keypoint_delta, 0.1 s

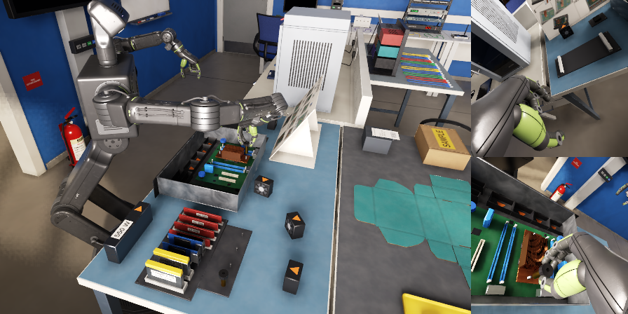R 65 637 1059, -1 100 1, -79 -1 61, 17, tips 15 31 124, 24 63 125, 6 63 125, -10 43 56, -22 41 51. L -217 552 1579, 0 100 0, -100 0 5, 37, tips 15 -11 124, 15 -83 125, 6 -44 74, -10 -40 66, -21 -39 59. Base. Camera 745, 2 56 83, 100 -3 0

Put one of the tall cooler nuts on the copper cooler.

R500502500489499509512499491t500515495i498491497m500493497r500500500l501499500 L500500501495501499504501499t500500500i500500500m500500500r500500500l500500500 B500500500
